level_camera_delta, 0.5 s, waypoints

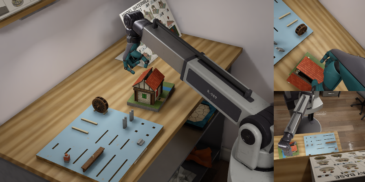R -2 952 1580, 54 79 -28, -73 61 32, 35, tips 15 11 113, 15 85 114, 7 36 84, -9 30 74, -18 32 66. Base. Camera 1954, -1 56 83, 100 2 0

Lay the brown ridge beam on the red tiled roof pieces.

R499496500500500500501t500500500i500500500m500501502r500501503l500500505 B500500500
